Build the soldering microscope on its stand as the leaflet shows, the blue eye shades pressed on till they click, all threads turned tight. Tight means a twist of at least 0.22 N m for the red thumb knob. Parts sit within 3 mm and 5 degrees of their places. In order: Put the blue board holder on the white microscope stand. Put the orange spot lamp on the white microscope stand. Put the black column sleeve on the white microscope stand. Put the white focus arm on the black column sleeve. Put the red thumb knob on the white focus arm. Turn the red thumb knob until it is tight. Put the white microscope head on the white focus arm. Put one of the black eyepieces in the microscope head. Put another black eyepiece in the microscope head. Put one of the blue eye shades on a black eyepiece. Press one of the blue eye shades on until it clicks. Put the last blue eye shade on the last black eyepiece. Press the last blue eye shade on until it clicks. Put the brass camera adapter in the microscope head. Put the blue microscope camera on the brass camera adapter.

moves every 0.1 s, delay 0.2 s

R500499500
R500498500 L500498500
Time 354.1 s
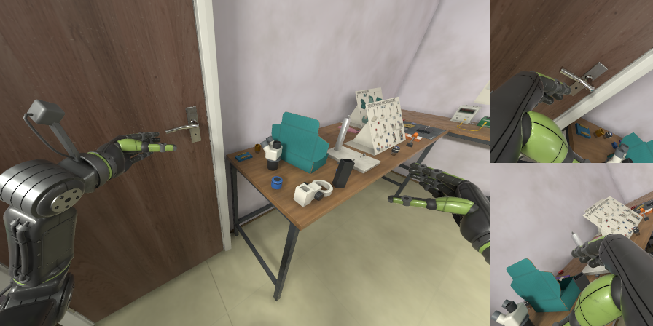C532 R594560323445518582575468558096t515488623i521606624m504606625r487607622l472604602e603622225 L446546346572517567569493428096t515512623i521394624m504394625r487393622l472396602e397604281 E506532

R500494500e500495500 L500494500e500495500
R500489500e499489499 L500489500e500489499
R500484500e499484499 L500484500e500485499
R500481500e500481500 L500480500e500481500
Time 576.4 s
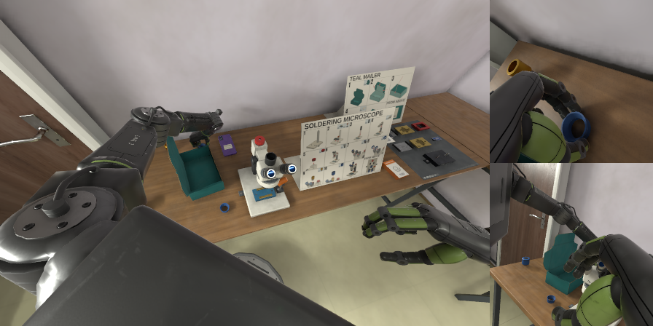C553 R564584265429571496443446562046t515516624i524577626m507577625r490540566l479539559e613594186 L442662399500600501596500474031t515477624i524432625m506431625r490460563l479461557e436574333 E526553

hold
Lt500489498i499506499m500506498r500499497l500499498
Ll500499498
L500497499l500499498
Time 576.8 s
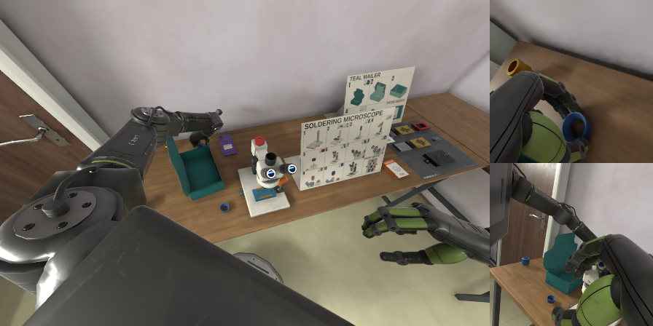C553 R564584265429571496443446562046t515516624i524577626m507577625r490540566l479539559e613594186 L442662399500600501596500474031t515477624i524432625m506431625r490460559l479460554e436574333 E526553

L500487499r499499499l500499498
L500474499
L499461499
L500453499t501486497i499507498r500498499
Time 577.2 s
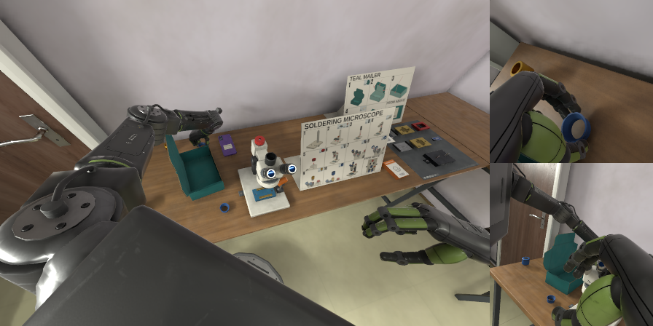C553 R564584265429571496443446562046t515516624i524577626m507577625r490540566l479539559e613594185 L442658399500600501596500474031t514478624i523432625m506431625r490459557l478459551e435572333 E526553

L502449497499502500500t502485497m500507498
L505448494498506501500t502484496i499508498m500508497e483473498
L512454487497513501500t502482496e482474496
L519461480496520501500e481478494
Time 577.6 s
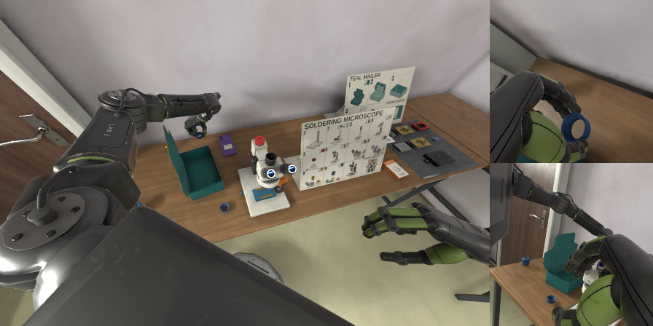C553 R564583265429571496443446562046t515516624i524577626m507577625r490540566l479539559e614594186 L443638398500600500596500471031t514478624i523432625m506431625r490457556l478458551e427562333 E526553

L523470476495524502500i499508498e485483494
L525479475495525502500
L525484475495526502500
L525485474494526502500
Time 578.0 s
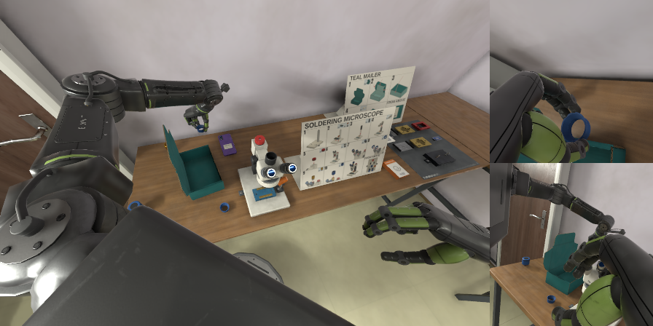C553 R564583265429571496443446562046t515516624i524577626m507577625r490540566l479539559e614594186 L452622390497600495582500443031t515478624i523432625m507431625r490457556l478458551e419552331 E526553

L525484474494526502500t501488498i499506499m500506498
L525484475495526502500t501487497
L525485475495526502500t502484496i499507498m499507497
L526484474494526501500t502486497m499506498e500489499
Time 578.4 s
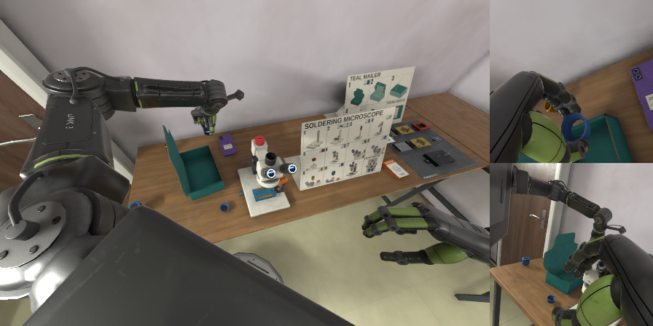C553 R564583265429571496443446562046t515516624i524577626m507577625r490540566l479539559e614594186 L463616378490599489553496415031t515478624i523432625m507431625r490457556l478458551e415549329 E526553

L526484474494526501500t501488498i500506499
L525485474495526502500
L525484474495526502500
L526484474495526502500
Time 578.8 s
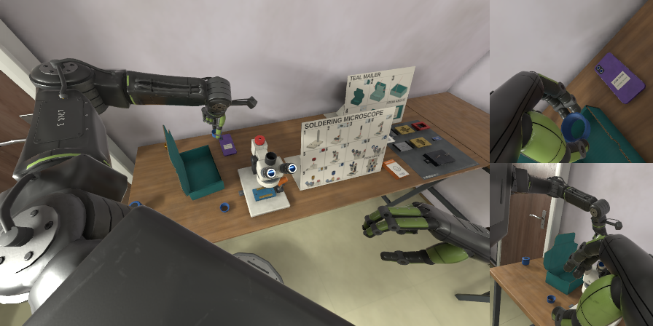C553 R564583265429571496443446562046t515516624i524577626m507577625r490540566l479539559e614594186 L474609367483598487516490402031t515478624i524432625m506431625r490457556l478458551e414545328 E526553

L526484474496526503500
L525485473497526503500
L525485473497526503500
L525484473498526504500e515487505
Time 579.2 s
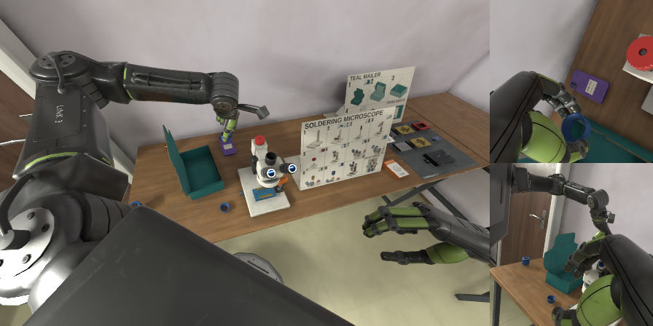C553 R564583265429571496443446562046t515516624i524577626m507577625r490540566l479539559e614594186 L484603358475596489481484403031t515478624i524432626m506431625r490457556l478458551e416542329 E526553

L526484473499526504500
L525484472500526505500
L524485472501526505500
L524485473501525504500
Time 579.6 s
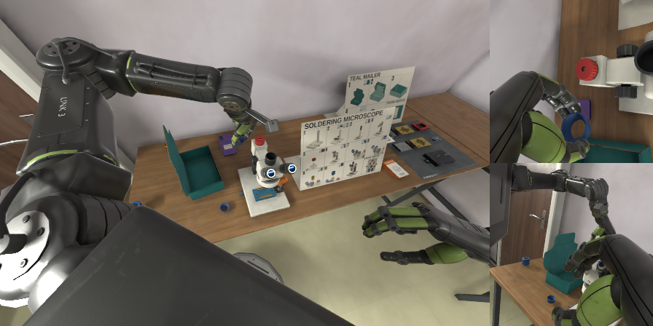C553 R564583265429571496443446562046t515516624i524577626m507577625r490540566l479539559e614594186 L497595345465594501442479422031t515478624i524432626m506431625r490457556l478458551e422537331 E526553

L524484473501525504500
L524485473502526505500e524484503
L523485473502526505500
L523485472502526504500
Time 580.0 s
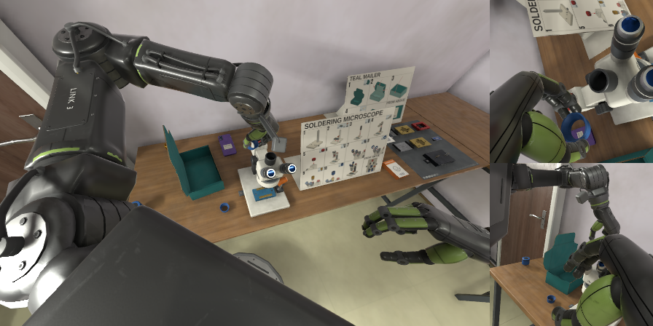C553 R564583265429571496443446562046t515516624i524577626m507577625r490540566l479539559e613594186 L508589334462591518417476450031t515478624i524432626m506431625r490457556l478458551e431532333 E526553

L523485473502526504500
L522485473502526505500
L523484473502526505500i498506498
L523485474501525505500t501487497i498507498m501506498
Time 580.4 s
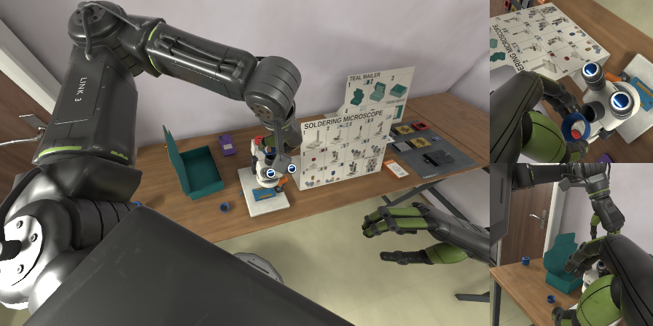C553 R564583265429571496443446562046t515516624i524577626m507577625r490540566l479539559e613594186 L518583324466588534406471481031t515478624i524432626m506431625r490457556l478458551e442526334 E526553

L522489475501526505500t501488497i499506498e525490497
L520495477502525504500t501486497i499507498
L515509485502521503500t501484496m499507498
L509523495501515502500t501486497m499506498
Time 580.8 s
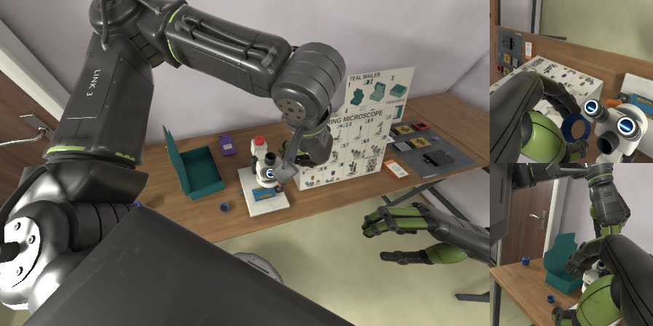C553 R564584265429571496443446562046t515516624i524577626m507577625r490540566l479539559e613594186 L530577312477584550410463522031t515478624i523433625m507431625r490457556l478458551e455521333 E526553

L502526502500508501500t502488498i500506499m500505499
L498521504
L497511503
L498503500t501488498
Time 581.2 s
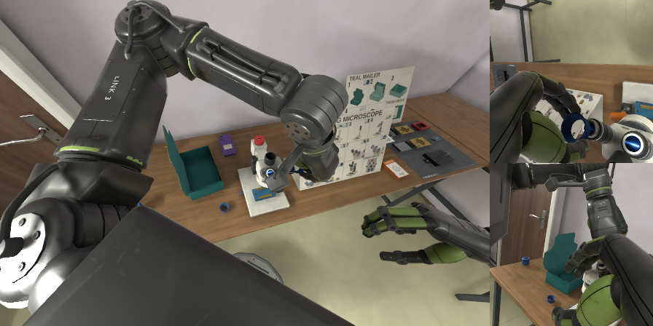C553 R564584265429571496443446562046t515516624i524577626m507577625r490540566l479539559e613594186 L534586310485582555417459538031t515478624i524432625m507431625r490457556l478458551e460526334 E526553

hold
hold
hold
hold
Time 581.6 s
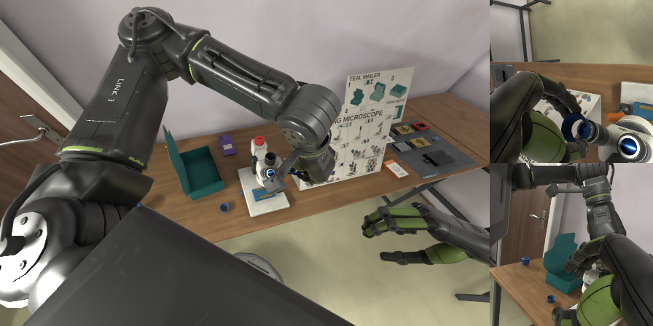C553 R564584265429571496443446562046t515516624i524577626m507577625r490540566l479539559e613594186 L534588310485582555417459538031t515478624i524432625m507431625r490457556l478458551e460528335 E526553

L498499501
L497499501
hold
hold
hold
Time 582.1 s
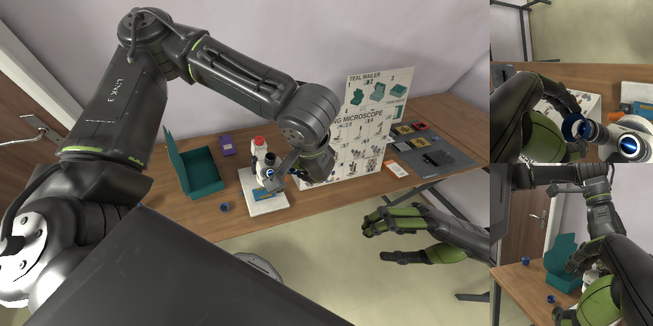C553 R564584265429571496443446562046t515516624i524577626m507577625r490540566l479539559e613594186 L534588311485582555417460538031t515478624i524432625m507431625r490457556l478458551e460528335 E526553

L499503500500501500500
L498507501
L498507502
L498504503
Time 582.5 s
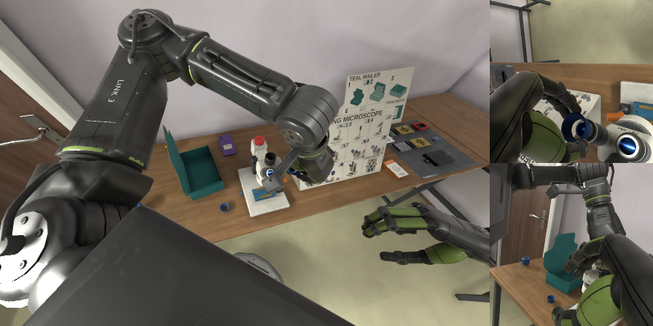C553 R564584265429571496443446562046t515516624i524577626m507577625r490540566l479539559e613594186 L534589311485582555417459539031t515478624i524432625m507431625r490457556l478458551e460529335 E526553

L498503502
L498503502
hold
hold
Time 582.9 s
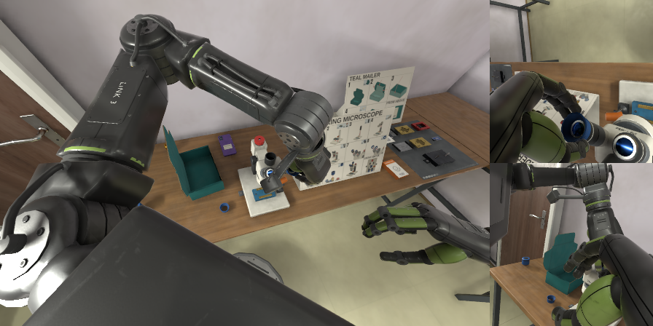C553 R564584265429571496443446562046t515516624i524577626m507577625r490540566l479539559e613594186 L534592312485582555417459539031t515478624i524432625m507431625r490457556l478458551e459530336 E526553

Lt502490498i499505499
Lt501497500i500502500m500502500
Lt500501500i500499500m500499500
Lt500503500i500497500m500497500
Lt500504500i500495500m500495500
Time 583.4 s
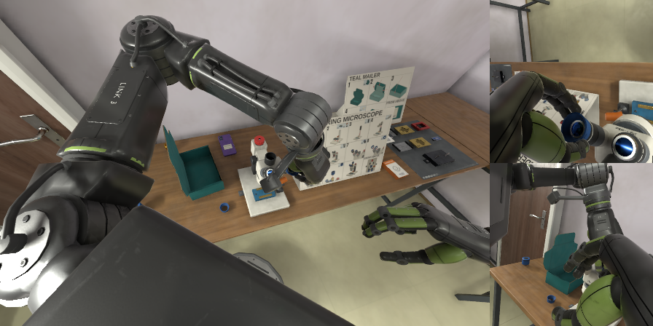C553 R564584265429571496443446562046t515516624i524577626m507577625r490540566l479539559e613594186 L534592313485582555417459539032t515479625i524432625m507431625r490457556l478458551e459531336 E526553

L498499499t500505500i500492500m500493500r500502503l500501504
Lt500502500i500494500m499495500r500502506l500501503
Li500497500m499498500r500500505l501502506
Lr500500503l500501503
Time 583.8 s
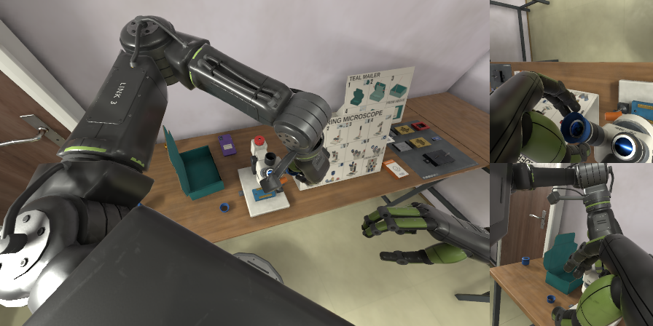C553 R564584265429571496443446562046t515516624i524577626m507577625r490540566l479539559e613594186 L534592312485582555417459539042t515483625i524427626m507426625r490458557l478459552e459531336 E526553

Lt500499500r500500502l500500503
L499498499r500500502l500500502
L500494497r500500502l501501502
L500491495501500500500r500500502l501500501
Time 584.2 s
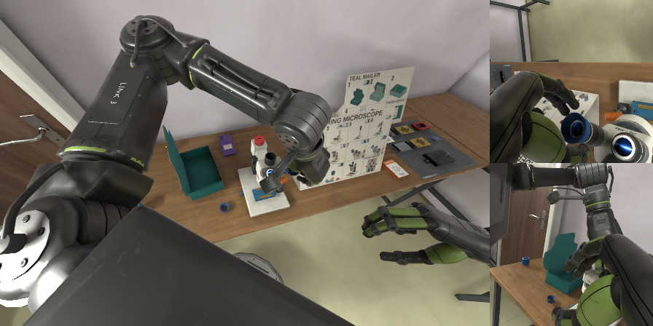C553 R564584265429571496443446562046t515516624i524577626m507577625r490540566l479539559e613594186 L534592312485582555417459539045t515483625i524424626m506423625r490459563l478460557e459531336 E526553

L500490495l501500501
L500491495501499500500r500501501l500500501
L500494497r500501501
L499498498500500500500
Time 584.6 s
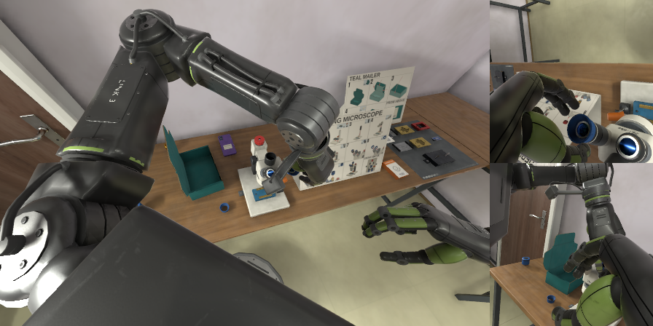C553 R564584265429571496443446562046t515516624i524577626m507577625r490540566l479539559e613594186 L534588311485582556417459538044t515483625i524424626m506423625r490459565l479461559e460529335 E526553

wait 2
L498499500t500493500i500507500m500506500
Lt500498500i500501500m500501500
Lt501492499i499504499m500504499r500500499l500500499
Lt500495500i500506500m500505500r500500501l501500500
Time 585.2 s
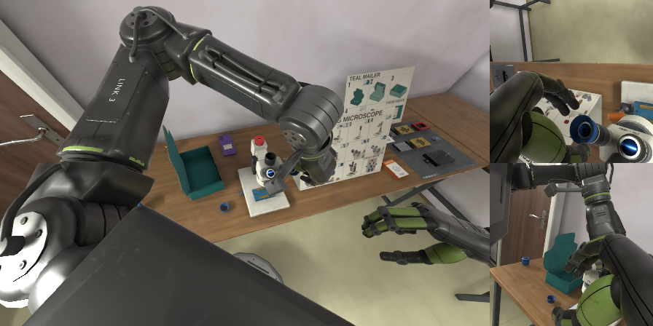C553 R564584265429571496443446562046t515516624i524577626m507577625r490540566l479539559e613594186 L534588310485582556417459538041t515481625i524425626m506425625r490460566l478461560e461528335 E526553

Li500505500m500505500r500500501
Lt500497500i500504500m500504500
Lt500496500i500504500m500505500
Lt500494498i500504499m500503499r500500499l500500499
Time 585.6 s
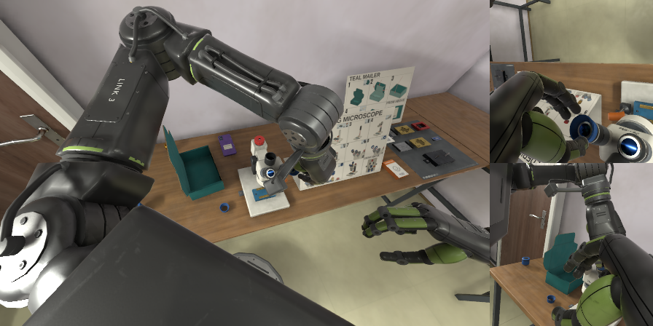C553 R564584265429571496443446562046t515516624i524577626m507577625r490540566l479539559e613594186 L534587310485582556417459538028t515475624i524432625m506431625r490460566l479461559e461528335 E526553

Lt500498500i500502500m500502500l499500500
Lt500495499i500502499m500502499l500500499
Lt500503501i500499501m500499501l500500501
Lt500496499i499502500m500502500l501500500
Lt500502501i500499501m500499501r500500501
Lm500501500
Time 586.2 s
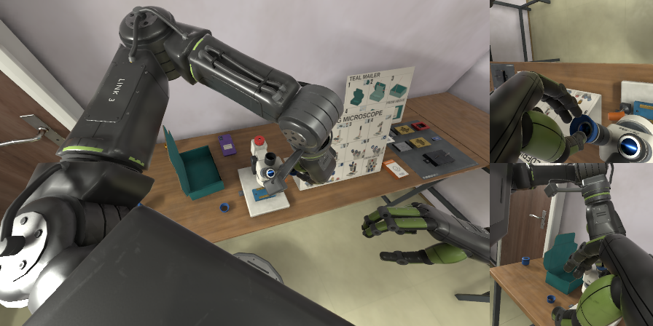C553 R564584265429571496443446562046t515516624i524577626m507577625r490540566l479539559e613594186 L534588310485582556417459538018t515469624i524436625m506435625r490460565l479461559e461528335 E526553

hold
Lt500501500
L499500500
hold
L498501501
L498503502
L497505504
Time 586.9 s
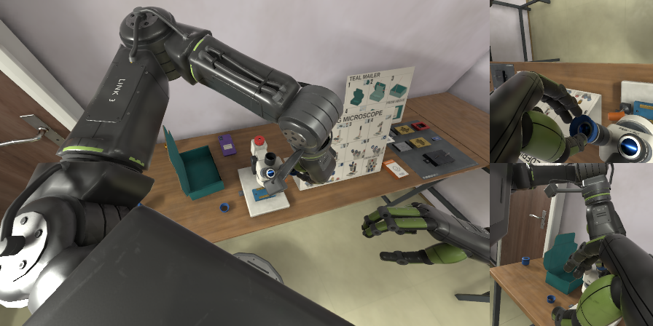C553 R564584265429571496443446562046t515516624i524577626m507577625r490540566l479539559e613594186 L534588310485582556417459538020t515471624i524435626m506436625r490460566l479461559e461528335 E526553

L497505504
L497506504m500499501
L497507505500499501500i500500499
L496507505501499502500m501497502
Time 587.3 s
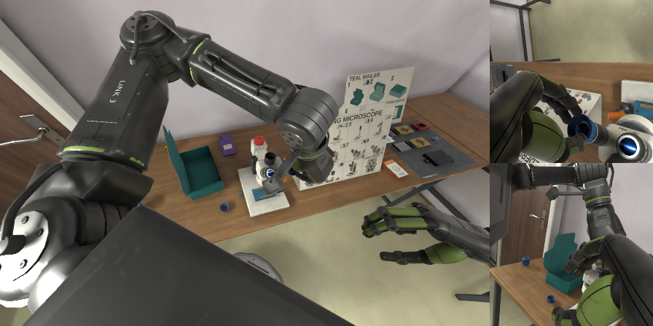C553 R564584265429571496443446562046t515516624i524577626m507577625r490540566l479539559e613594186 L534589311485582556417459538020t515471624i524435626m506437624r490460566l479461559e460529336 E526553

L496508505502498503500
L497507505501498504500m501496503
L496503503500499502500t501498500e502497499
L496499501499500499500t501495499m500497502r500500499
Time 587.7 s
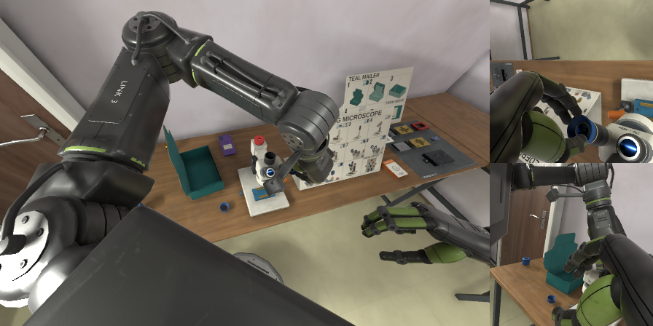C553 R564584265429571496443446562046t515516624i524577626m507577625r490540566l479539559e613594187 L535590312484580558417457536020t515472625i524436625m506438623r490460566l479461559e461529336 E526553

L496496499498501499500t501491498i500502500m500499501r500500498l500500498
L497494496498501499500t501491498m500501500r500500497l500500497
L499494496r500500497
Lt499506502i500499501m500498501r500500502l500500502
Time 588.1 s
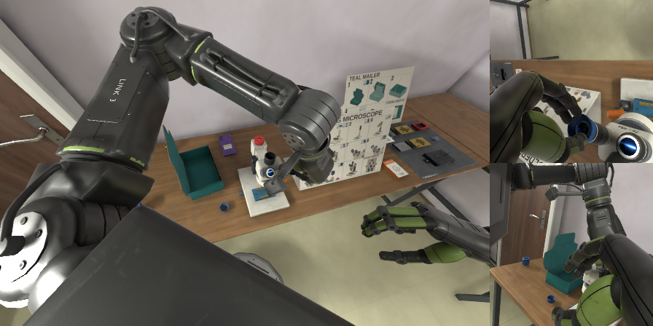C553 R563584265429571496443446562046t515516624i524577626m507577625r490540566l479539559e613594186 L534589311484581557417458537017t516468624i524436625m506437625r490460565l479461559e461528335 E526553

Lt499507502r500500502l500500502
L499499499t499506501r500500502
Ll500500501
hold
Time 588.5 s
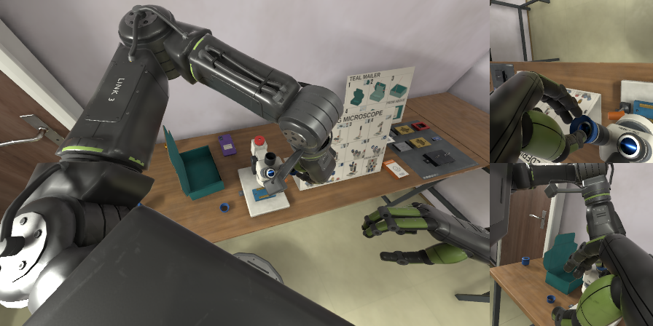C553 R564584265429571496443446562046t515516624i524577626m507577625r490540566l479539559e613594186 L534588310485581556417458538017t515468624i524436626m506436625r490460565l479461559e461527335 E526553

hold
hold
R499487499 L500490493
R499474499 L502481487
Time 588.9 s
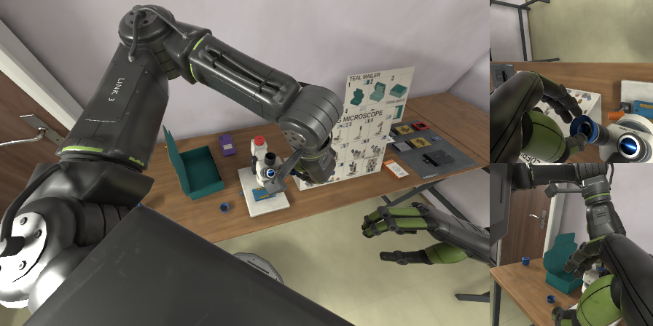C553 R564583265429571496443446562046t515516624i524577626m507577625r490540566l479539559e613594186 L534588310485581556417458537020t515470624i524436626m506436625r490460566l479461559e461527335 E526553

R498462499 L502480486
R498454499 L502483488
R498449499 L500489493
R498447499e518471517
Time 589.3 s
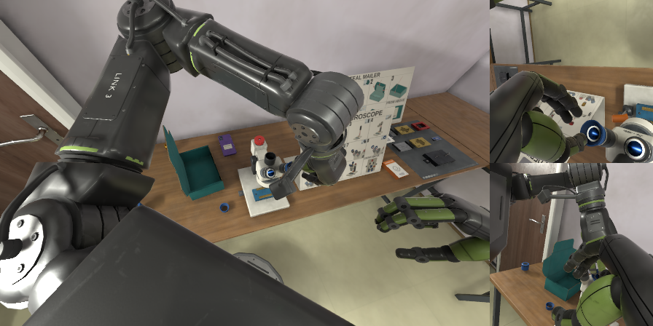C553 R564571265430571496443446562046t515516624i524577626m507577625r490540566l479539559e617590189 L536581306485581556417459538020t515470624i524436626m506436625r490460566l479461559e463524333 E526553

R498447500e517468517
R498448500e513473522
R498451499e510478524
R498458499e508481522 L499500499
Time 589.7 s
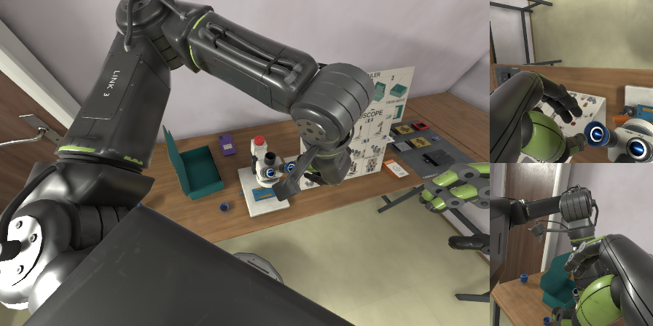C553 R564548265430571497443446562046t515516624i524577626m507577625r490540566l479539559e625577197 L536579304485581556417459538020t515470624i524436626m506436625r490460566l479461559e464522332 E526553

R499467499500500500500
R498476499
R498487500
hold
